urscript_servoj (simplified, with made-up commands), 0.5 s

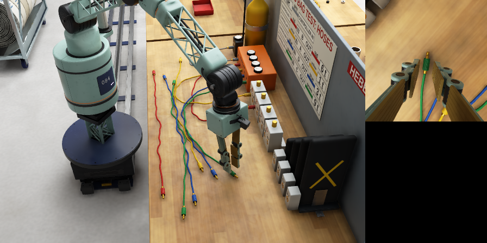R joints 19 58 61 0 53 2, 1024 -352 852, 13 -5 -99, -36 -93 0, 28. Torso joints 33. Base. Camera 1419 -1261 1895, -41 64 -65, 86 51 -4
servoj([0.3389, 1.0051, 1.0630, -0.0063, 0.9328, 0.0293])
rq_move(214)
set_torso([0.033])
set_base([0.000, 0.000, 0.0000])

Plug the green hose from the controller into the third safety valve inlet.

servoj([0.3392, 1.0214, 1.0812, -0.0060, 0.8969, 0.0288])
set_base([0.000, 0.000, 0.0005])
